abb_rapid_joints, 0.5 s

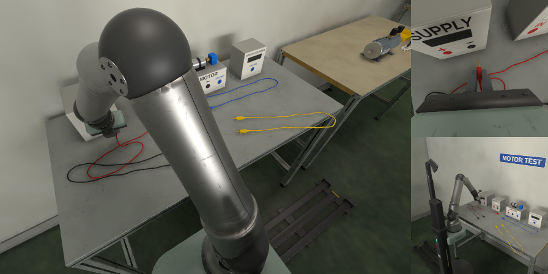R joints -17 23 4 113 -39 25 63, 576 146 929, 47 -8 -88, -16 -99 0, 11. Torso joints 468. Base. Camera -2 110 1474, 54 -33 -78, -52 -85 0
MoveAbsJ [-17.1,22.6,4.4,112.5,-39.3,25.2,63.0], vmax, fine, tool0;
g_MoveTo 10.8;
Set_torso [468.0];
Set_base [0.0,0.0,0.0];

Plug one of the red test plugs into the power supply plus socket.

MoveAbsJ [-17.7,30.5,10.1,103.4,-40.8,26.1,59.1], vmax, fine, tool0;
g_MoveTo 0.0;
